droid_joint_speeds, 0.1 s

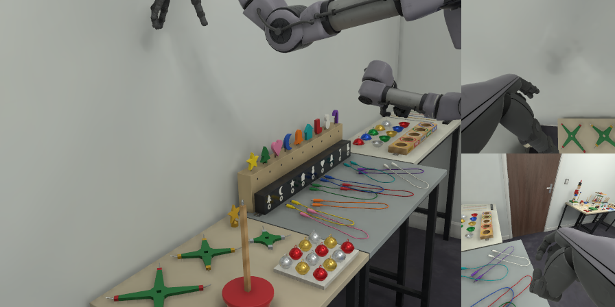R joints 2 2 95 -42 -103 134, 388 -423 319, 33 -30 -90, -68 -73 0, 6, tips 15 32 108, 22 62 110, 5 43 75, -11 40 66, -27 38 60. L joints 69 2 72 158 109 -166, 695 238 697, -6 9 -99, -86 -51 0, 96, tips 15 12 123, 26 -105 124, 5 -106 125, -16 -106 122, -40 -102 103. Torso joints 719. Base. Camera -217 1187 806, 60 -73 -34, -79 -62 -6

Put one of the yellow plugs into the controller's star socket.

[0.10, 0.02, -0.04, 0.06, -0.12, 0.07, 0.94, 0.000, 0.000, 0.000, 0.000, 0.000, 0.000, 0.000, 0.000, 0.000, 0.000, 0.000, 0.000, 0.000, 0.000, 0.000, -0.01, -0.01, 0.04, -0.01, 0.03, -0.01, 0.00, 0.000, 0.000, 0.000, 0.000, 0.000, 0.000, 0.000, 0.000, 0.000, 0.000, 0.000, 0.000, 0.000, 0.000, 0.000, 0.000, 0.000, 0.000, 0.00]
